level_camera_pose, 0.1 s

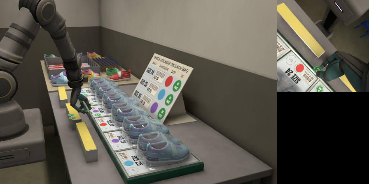R -217 440 1127, 63 73 26, -68 68 -27, 2, tips 13 29 104, 13 51 105, 6 37 62. Base. Camera 505, 0 30 95, 100 -1 0
R446610532563573526432568473002t500500500i500500500m500500500 B500500500

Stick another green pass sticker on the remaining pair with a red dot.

R459612523550584521422554468002i500499500
